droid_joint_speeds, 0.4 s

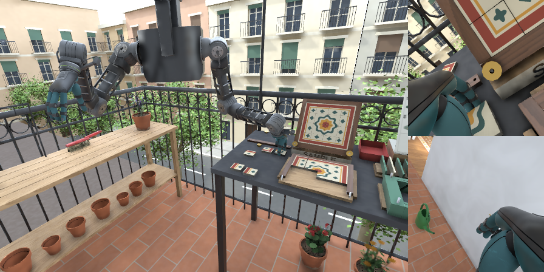R joints 33 26 -14 116 25 -104 23, 557 -243 375, 0 0 -100, 100 0 0, 96, tips 15 -12 123, 21 106 124, 4 106 125, -13 107 122. L joints -17 5 41 99 -20 -103 109, 148 584 15, -1 0 -100, 88 -47 -1, 49, tips 14 -13 124, 24 -77 125, 7 -77 125, -10 -40 61. Torso joints 487. Base. Camera 1209 273 533, -93 -10 -36, -8 99 -6

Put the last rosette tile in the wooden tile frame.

[0.00, 0.00, 0.00, 0.00, 0.00, 0.00, 0.00, 0.00, 0.000, 0.000, 0.000, 0.000, 0.000, 0.000, 0.000, 0.000, 0.000, 0.000, 0.000, 0.000, -0.09, 0.05, -0.15, 0.32, 0.02, -0.13, -0.19, 0.64, -0.004, 0.031, 0.008, 0.001, -0.012, 0.002, 0.002, -0.015, 0.006, 0.000, -0.003, -0.009, -0.001, 0.000, 0.000, 0.000]
